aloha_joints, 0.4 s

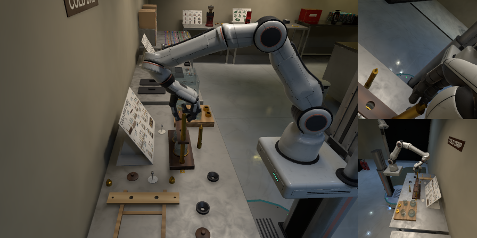R joints 13 32 82 -55 124 118, 529 -175 306, 1 1 -100, -99 -12 -2, 31, tips 21 40 176, 34 93 178, 8 92 178, -14 57 91, -31 55 84. Torso joints 553. Base. Camera 618 702 840, -7 -85 -53, -100 6 3
[0.231, 0.555, 1.439, -0.963, 2.171, 2.055, 0.23, 0.021, 0.040, 0.176, 0.034, 0.093, 0.178, 0.008, 0.092, 0.178, -0.014, 0.057, 0.091, -0.031, 0.055, 0.084, 0.553, 0.000, 0.000, 0.000]

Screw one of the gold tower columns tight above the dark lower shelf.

[0.098, 0.339, 1.762, -1.074, 1.703, 1.763, 0.23, 0.021, 0.040, 0.176, 0.033, 0.093, 0.178, 0.008, 0.092, 0.178, -0.014, 0.057, 0.094, -0.030, 0.055, 0.084, 0.553, 0.000, 0.000, 0.000]
